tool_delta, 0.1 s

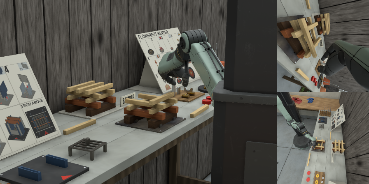R 147 347 1615, 38 69 62, -86 0 52, 13, tips 19 34 148, 20 79 150, 8 52 89, -13 49 80. Base. Camera 488, 0 23 97, 100 0 0

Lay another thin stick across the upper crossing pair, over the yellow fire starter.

R484487548498498499500t500499500i500500500m500500500r500500499 B500500500
